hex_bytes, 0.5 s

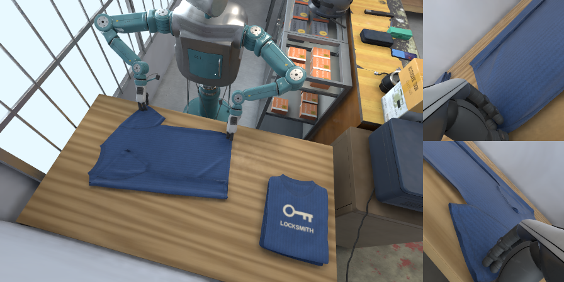R -339 1030 789, -1 100 -5, -12 -5 -99, 27, tips 14 12 125, 21 53 125, 4 54 125. L 137 1029 609, -1 100 -6, 12 6 99, 10, tips 14 -30 125, 21 -56 125, 4 -55 126. Base. Camera 1045, 4 87 49, 100 -4 0

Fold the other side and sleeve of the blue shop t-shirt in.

7FA8037FB800800800EE480183B7F77FF7D17FA8007D57FD7FC7FB800800800800FFB8077A67FE80085E7F9800843803800800800
